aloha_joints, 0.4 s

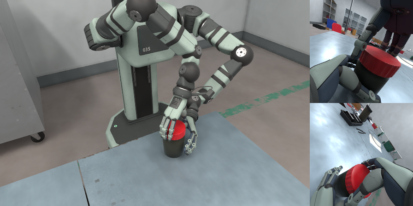R joints 125 -15 43 98 70 -18 71, 476 -86 110, 3 0 -100, 44 -90 1, 81, tips 9 -17 99, 19 90 104, 4 94 103, -10 91 101. L joints 74 21 48 104 -45 41 -32, 473 -83 48, 18 -92 -34, -98 -20 1, 81, tips 13 19 99, 19 -90 104, 4 -91 105, -11 -90 102. Torso joints 416. Camera 1001 -391 650, -75 33 -57, 43 90 -4
[1.284, 0.366, 0.843, 1.816, -0.780, 0.723, -0.553, 1.00, 0.013, 0.019, 0.099, 0.019, -0.090, 0.104, 0.004, -0.091, 0.105, -0.011, -0.090, 0.102, 2.187, -0.256, 0.750, 1.711, 1.224, -0.310, 1.244, 1.00, 0.009, -0.017, 0.099, 0.019, 0.090, 0.104, 0.004, 0.094, 0.103, -0.010, 0.091, 0.101, 0.416]

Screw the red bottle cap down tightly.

[1.376, 0.558, 0.758, 2.014, -0.848, 0.664, -0.633, 1.00, 0.013, 0.025, 0.095, 0.018, -0.100, 0.097, 0.003, -0.100, 0.099, -0.011, -0.101, 0.096, 2.405, -0.167, 0.858, 1.963, 1.227, -0.279, 1.416, 1.00, 0.013, -0.025, 0.095, 0.018, 0.100, 0.097, 0.004, 0.102, 0.099, -0.010, 0.102, 0.095, 0.416]
